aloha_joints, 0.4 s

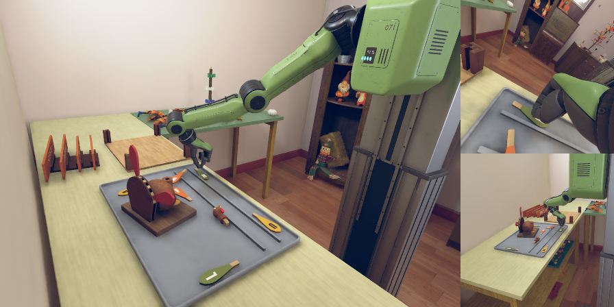R joints 39 23 32 -108 154, 431 -436 46, -1 -4 -100, -99 -11 2, 0, tips 16 41 123, 17 53 124, 7 45 63, -11 43 57. Torso joints 805. Base. Camera 787 469 495, -44 -82 -37, -89 45 6
[0.681, 0.400, 0.559, -1.878, 2.691, 0.00, 0.016, 0.041, 0.123, 0.017, 0.053, 0.124, 0.007, 0.045, 0.063, -0.011, 0.043, 0.057, 0.805, 0.000, 0.000, 0.000]

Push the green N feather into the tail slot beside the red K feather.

[0.630, 0.406, 0.680, -1.929, 2.668, 0.00, 0.016, 0.052, 0.119, 0.019, 0.043, 0.120, 0.006, 0.044, 0.069, -0.010, 0.041, 0.061, 0.805, 0.000, 0.000, 0.000]
